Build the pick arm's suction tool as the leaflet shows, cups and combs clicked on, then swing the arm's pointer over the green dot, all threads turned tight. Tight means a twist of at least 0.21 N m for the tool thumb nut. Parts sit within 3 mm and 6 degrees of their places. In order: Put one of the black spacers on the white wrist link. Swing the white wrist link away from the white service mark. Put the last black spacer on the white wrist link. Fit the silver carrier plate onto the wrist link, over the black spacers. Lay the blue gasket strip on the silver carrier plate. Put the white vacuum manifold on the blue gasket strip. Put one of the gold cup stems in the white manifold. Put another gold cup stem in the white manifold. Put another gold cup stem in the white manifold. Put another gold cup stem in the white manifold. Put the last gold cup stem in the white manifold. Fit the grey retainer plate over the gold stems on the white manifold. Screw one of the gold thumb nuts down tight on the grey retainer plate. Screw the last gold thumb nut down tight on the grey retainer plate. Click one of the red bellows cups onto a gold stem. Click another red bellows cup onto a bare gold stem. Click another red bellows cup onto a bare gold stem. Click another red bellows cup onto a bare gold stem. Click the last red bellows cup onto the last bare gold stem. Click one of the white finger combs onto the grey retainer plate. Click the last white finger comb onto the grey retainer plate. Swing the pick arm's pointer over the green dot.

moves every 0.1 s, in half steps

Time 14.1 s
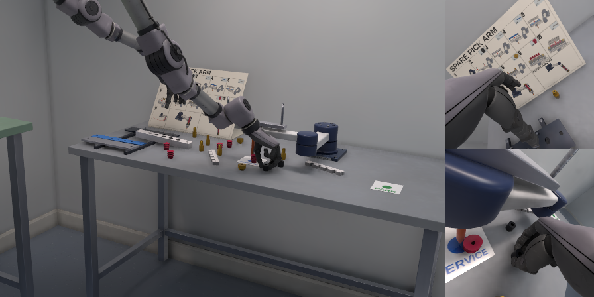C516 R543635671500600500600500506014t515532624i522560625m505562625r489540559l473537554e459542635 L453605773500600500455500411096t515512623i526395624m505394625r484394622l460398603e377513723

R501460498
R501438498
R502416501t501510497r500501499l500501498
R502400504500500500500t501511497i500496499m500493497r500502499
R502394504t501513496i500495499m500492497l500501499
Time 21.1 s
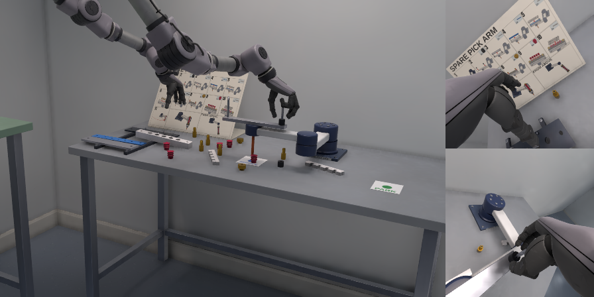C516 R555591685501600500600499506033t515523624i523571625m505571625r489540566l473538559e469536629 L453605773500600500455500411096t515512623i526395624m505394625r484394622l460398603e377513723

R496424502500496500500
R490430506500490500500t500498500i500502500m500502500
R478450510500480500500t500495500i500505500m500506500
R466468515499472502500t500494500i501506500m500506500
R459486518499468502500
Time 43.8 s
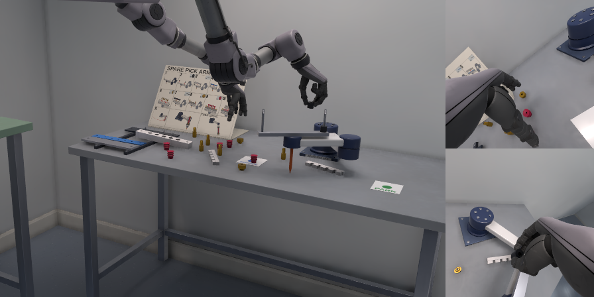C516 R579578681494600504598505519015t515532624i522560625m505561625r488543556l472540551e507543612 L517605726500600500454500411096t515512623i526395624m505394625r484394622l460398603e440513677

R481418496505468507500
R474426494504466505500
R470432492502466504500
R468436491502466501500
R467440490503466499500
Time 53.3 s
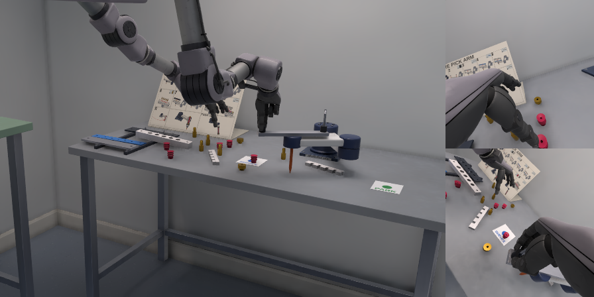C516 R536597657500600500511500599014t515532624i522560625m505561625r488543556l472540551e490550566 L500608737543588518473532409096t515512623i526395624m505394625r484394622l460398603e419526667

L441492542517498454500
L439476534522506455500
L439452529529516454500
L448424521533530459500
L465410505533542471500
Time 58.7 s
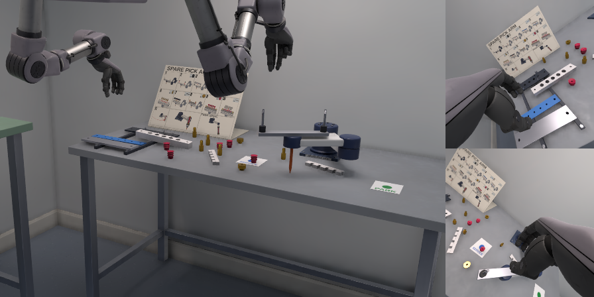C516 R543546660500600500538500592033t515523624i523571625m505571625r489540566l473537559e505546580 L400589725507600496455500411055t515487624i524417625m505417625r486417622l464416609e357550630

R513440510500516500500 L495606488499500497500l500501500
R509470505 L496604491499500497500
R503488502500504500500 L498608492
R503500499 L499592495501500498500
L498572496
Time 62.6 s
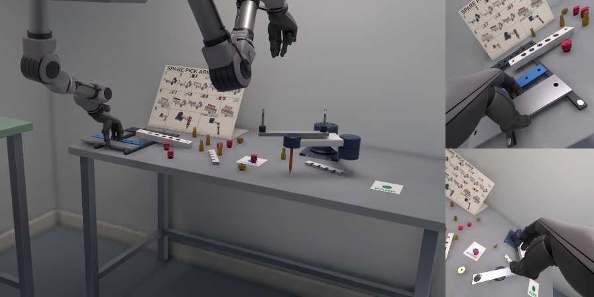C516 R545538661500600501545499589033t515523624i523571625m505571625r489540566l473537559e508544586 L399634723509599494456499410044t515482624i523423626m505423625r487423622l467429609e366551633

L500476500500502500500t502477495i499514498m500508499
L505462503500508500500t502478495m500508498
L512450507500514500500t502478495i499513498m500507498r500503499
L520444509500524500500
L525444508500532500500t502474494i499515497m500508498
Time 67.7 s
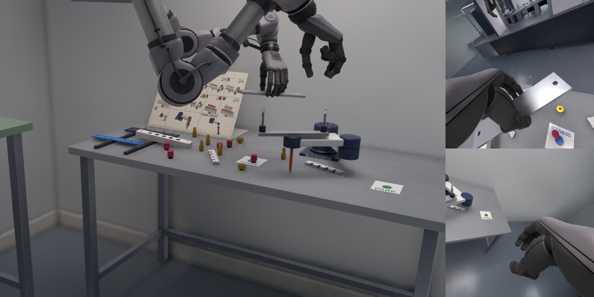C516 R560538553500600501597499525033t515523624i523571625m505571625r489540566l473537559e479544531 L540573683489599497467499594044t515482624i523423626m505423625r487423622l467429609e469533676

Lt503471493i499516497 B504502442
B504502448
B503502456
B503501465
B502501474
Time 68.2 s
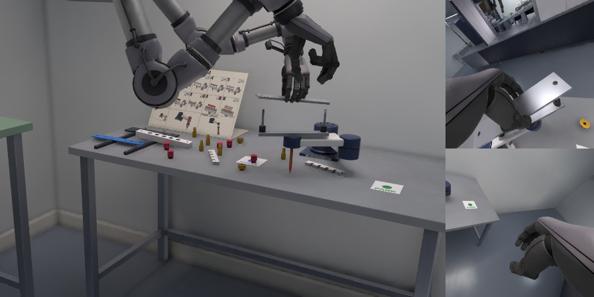C516 R550538529501600501600499506033t515523624i523571625m505571625r489540566l473537559e467544524 L556573660489599500485499599044t515483624i523423626m505423625r487423622l467429609e483533668

B501501483
B500500492
hold
hold
hold
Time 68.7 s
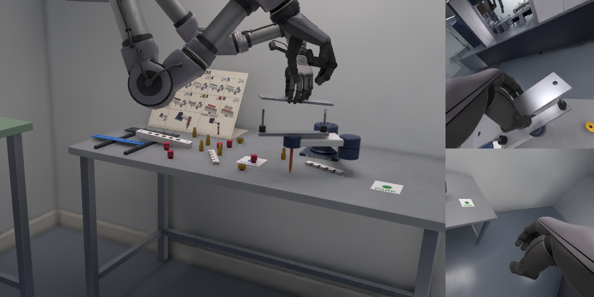C516 R549538527501600500600499504033t515523624i523571625m505571625r489540566l473537559e465544523 L558573658489599500487499599044t515483624i523423626m505423625r487423622l467429609e486533666

hold
hold
L500508504
L498516511500498500500
L499514509
L500508504
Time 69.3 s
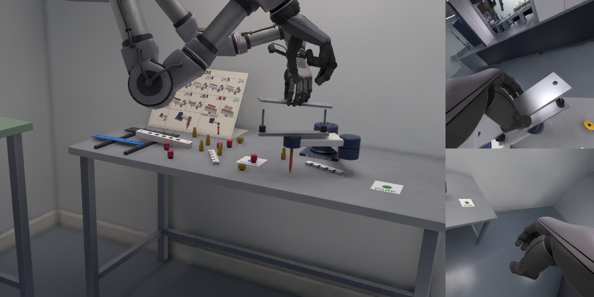C516 R549538527500600501600500504033t515523624i523571625m505571625r489540566l473537559e465544523 L557575659489599500487499599044t515483624i523423626m505423625r487423622l467429609e485533667

L502504501
hold
hold
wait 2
L500500500501500498500
L500500500501500494500
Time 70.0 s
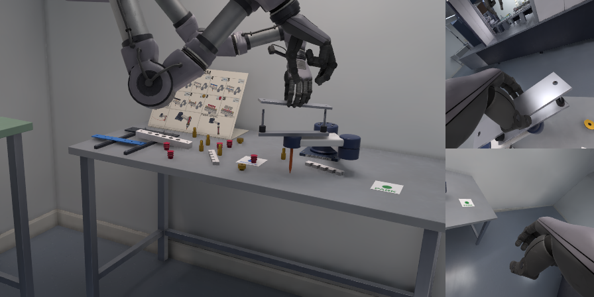C516 R549538527500600500600499504033t515523624i523571625m505571625r489540566l473537559e465544523 L557576659489599500487499599044t515483624i523423626m505423625r487423622l467429609e485534667

L499498502501500491500
L499498502500500488500
L499498502501502491500
L500498500500502496500
L500498500
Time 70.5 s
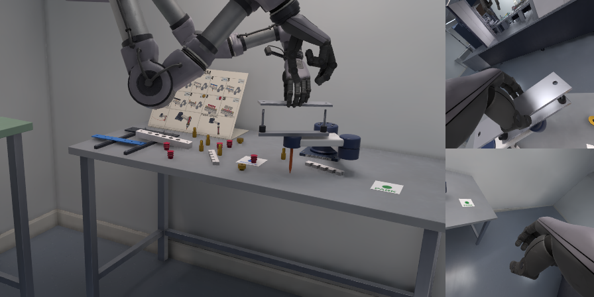C516 R549538527500600500600500504033t515523624i523571625m505571625r489540566l473537559e465544523 L557576660497600500487499599044t516483624i523423626m505423625r487423622l467429609e482536668

hold
hold
hold
hold
L500508500499498497500
L500516500
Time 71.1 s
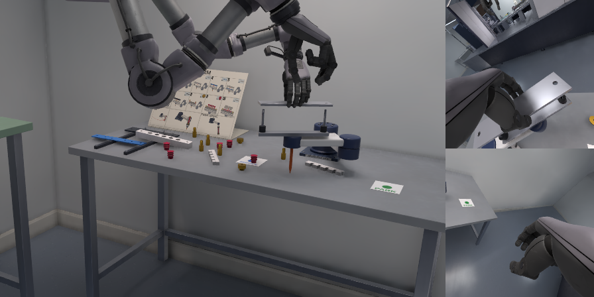C516 R549538527501600500600499504033t515523624i523571625m505571625r489540566l473537559e465544523 L557577660498600500487500599044t516483624i523423626m505423625r487423622l467429609e481536668

L500516500
L503512499
L501508498
L499504497
L498502499
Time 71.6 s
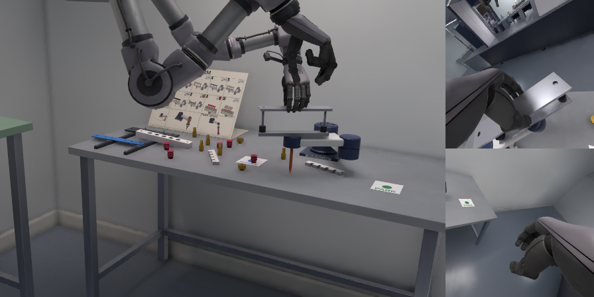C516 R549538527500600500600500504033t515523624i523571625m505571625r489540566l473537559e465544523 L557580659498600500486500599044t515483624i523423626m505423625r487423622l467429609e481537667

L499500502
L500500504
L502500504
hold
L504498500
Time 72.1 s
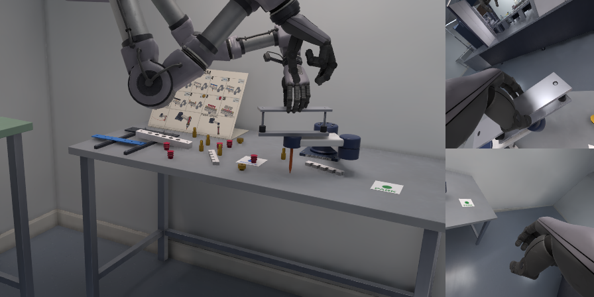C516 R549538527500600500600499504033t515523624i523571625m505571625r489540566l473537559e465544523 L557581660498600500487500599044t515482624i523423626m505423625r487423622l467429609e481537668

L503500499
L500502500
L500502500t502471492i499515497r500503500
hold
hold
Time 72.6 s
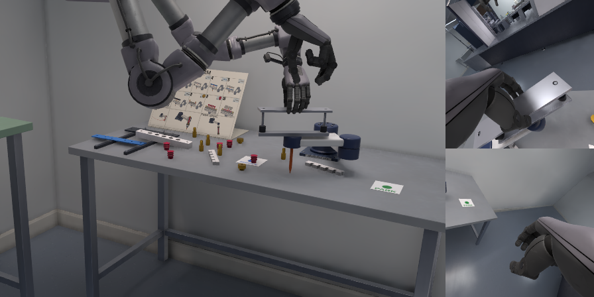C516 R549538527500600500600500504033t515523624i523571625m505571625r489540566l473537559e465544523 L557582660498600500487500599044t515482624i523423625m505423625r487423622l467429609e481537667

hold
L500504500t502470492i499516497m500510497r500504499
L500508500
L501506498
L499502497
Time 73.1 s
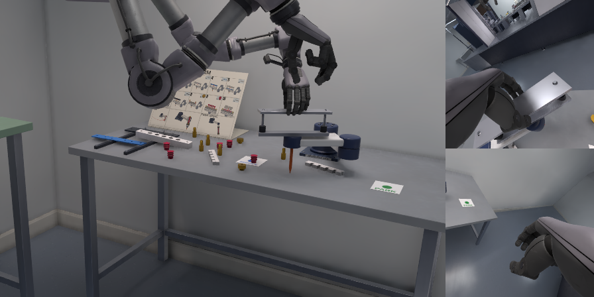C516 R549538527500600500600500504033t515523624i523571625m505571625r489540566l473537559e465544523 L557583660498600500486500599044t515482624i523423626m505423625r487423622l467429609e481537667

hold
L497500501
L500500504
L501502505
L503500502
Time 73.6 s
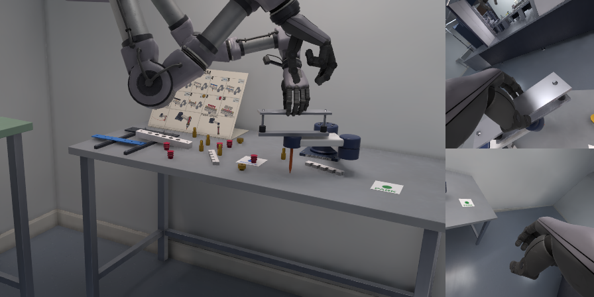C516 R549538527500600500600499504033t515523624i523571625m505571625r489540566l473537559e465544523 L557584660498600500486500599044t515482624i523423626m505423625r486423622l467429609e481537667

L504500500
L504500498
L500502496
L501504498
L500506500
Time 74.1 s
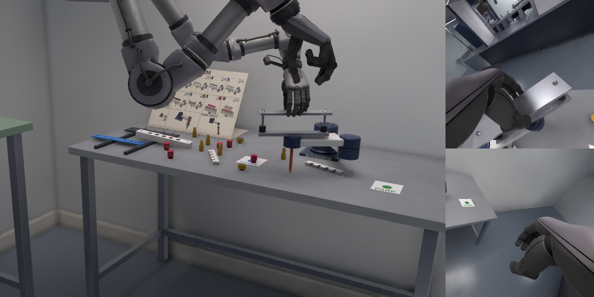C516 R549538527500600500600499504033t515523624i523571625m505571625r489540566l473537559e465544523 L557584659498600500486500599044t515482624i523423625m505423625r487423622l467429609e481537667

hold
L501500503
L500500500
hold
hold
L502510501
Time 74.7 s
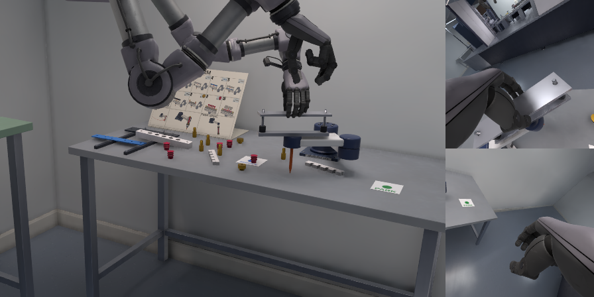C516 R549538527500600500600499504033t515523624i523571625m505571625r489540566l473537559e465544523 L557585660498600500486500599044t515482624i523423626m505423625r487423622l467429609e481537667

L502522501
L500526500
L500524500
L500524500
L502522501
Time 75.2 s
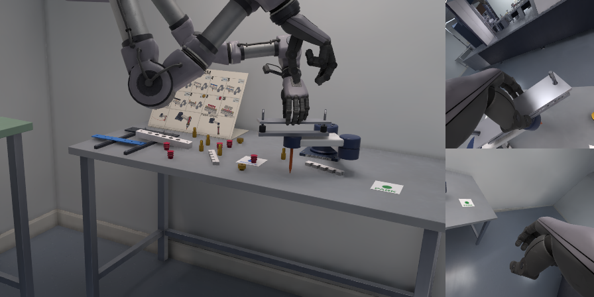C516 R549538527500600500600499504033t515523624i523571625m505571625r489540566l473537559e465544523 L557591660498600500486500599044t515482624i523423626m505423625r487423622l467429609e481537667

L502516501
L502508501
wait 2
L500502500t502477495i499512498m500508498r500503500
Lt501492499i500504500m500503500r500501500
Lt500501500i500499500m500499500r500499500
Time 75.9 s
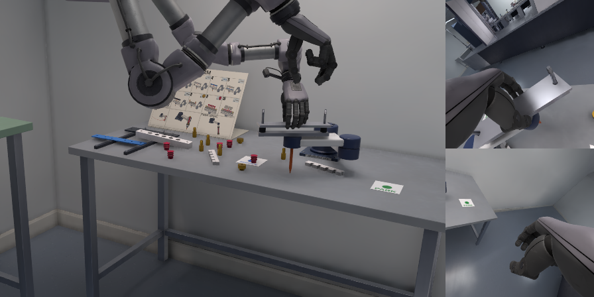C516 R549538527501600500600499504033t515523624i523571625m505571625r489540566l473537559e465544523 L557594660498600500487500599046t515483624i523423626m505422626r486422622l467429609e481536667

Ll500499500
Li500499500m500499500r500499500l500498500
Lt500501500m500499500r500499500
Lt500502500i500497500m500497500r500497500l499496500
Lt500508500i501493500m500494500r499494500l498492500
Lt500506500m500494500l498492500
Li500497500m500497500l499494500
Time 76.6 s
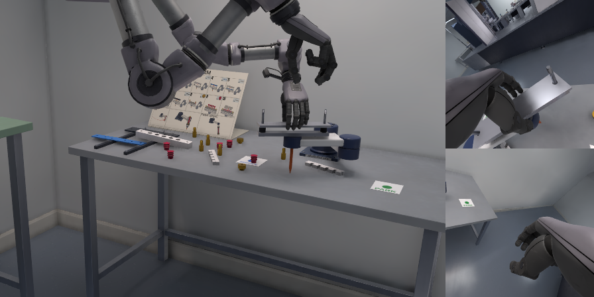C516 R549538527500600500600499504033t515523624i523571625m505571625r489540566l473537559e465544523 L557594660498600500486500599060t515490625i524415626m505416625r486416622l465420610e481536667

L500498500t499500500i500501500m500501500r500499500l499496500
L500486500t500499500m500501500r500501500
L500476500
L499476502
L496480507t500498500m500502500r500502500l500501500
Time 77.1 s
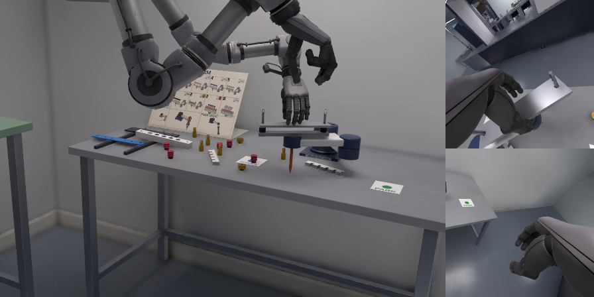C516 R549538527501600500600499504033t515523624i523571625m505571625r489540566l473537559e465544523 L557590660498600500486500599059t515490625i524416626m505416625r486416622l464416609e481537667

L485482517499504502500t500495500i500504500m500505500r500505500l501504500
L473484531499506502500m500505500l501504500
L454490552499508502500t500496500i500504500l501503500
L436500567501512503500t500496500
L424508571501514503500t501488498i500506499m500504499
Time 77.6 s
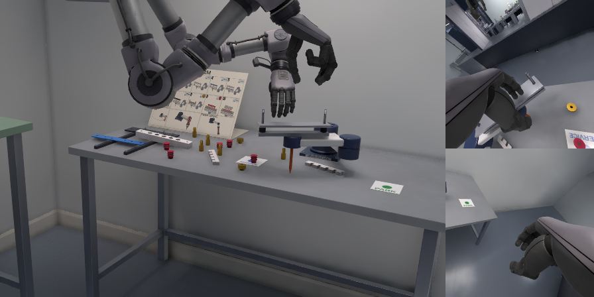C516 R549538527500600501600500504033t515523624i523571625m505571625r489540566l473537559e465544523 L545587672497600501494499600047t515484624i523421626m505421625r486421622l465421610e473540676

L421514565498512503500t500499500i500502500m500501500
L418520561498512503500t500503500
L416524560500514504500i500498500
L415526555500514504500m500499500
L412528551501514503500
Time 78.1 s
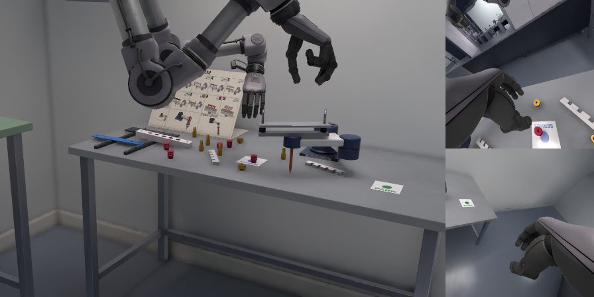C516 R549538527500600501600499504033t515523624i523571625m505571625r489540566l473537559e465544522 L522593688494600501507500600047t515484624i523422625m505422625r486421622l465421610e455542692

L412530548499514502500
L412530544498512503500
L407532541500512504500
L407532536501514503500
L406534531501514503500
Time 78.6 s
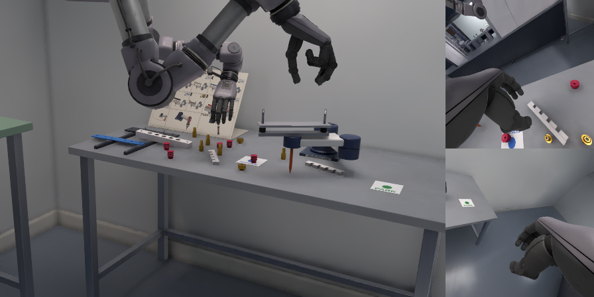C516 R549538527500600501600500504033t515523624i523571625m505571625r489540566l473537559e465544523 L499601698493600501519500598047t515484624i523422625m505422625r486421622l465421610e434538705

L408534527501512503500
L405536524500514504500
L404536523500514504500
L405536516499512502500
L405538512499512502500
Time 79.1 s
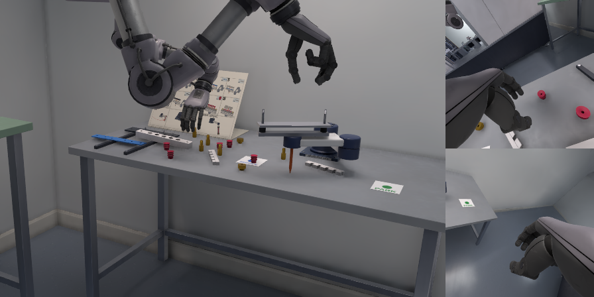C516 R549538527500600501600500504033t515523624i523571625m505571625r489540566l473537559e465544523 L471612705490599502532501595047t515484624i523422625m505422625r486421622l465421610e417532711

L404540509501512503500
L403540504501512503500
L406542498501512503500
L414544496501512503500
L443534495
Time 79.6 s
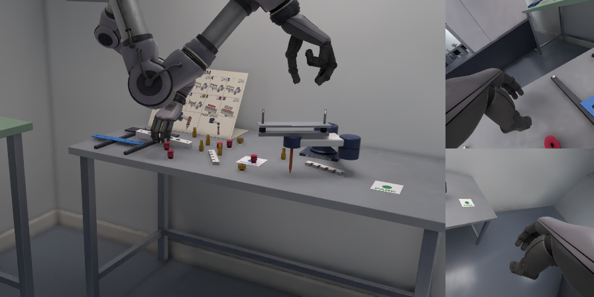C516 R549538527500600500600500504033t515523624i523571625m505571625r489540566l473537559e465544523 L446623705488599504542502591047t515484624i523422625m505422625r486421622l465421610e403529708

L473520496
L491508499502502501500
L497504501
L500502500500500500500
hold
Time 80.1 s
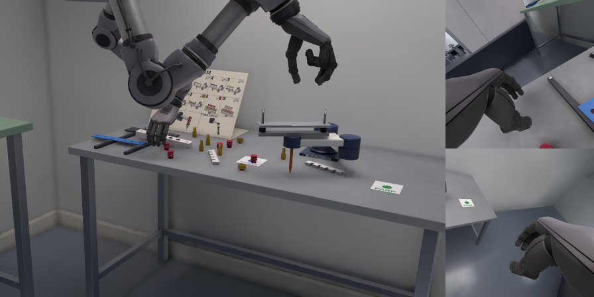C516 R549538527501600500600499504033t515523624i523571625m505571625r489540566l473537559e465544523 L444625704488599504543501590047t515484624i523422625m505422625r486421622l465421610e402530706

hold
hold
B499501500
B495505500
B486514501
B475524501
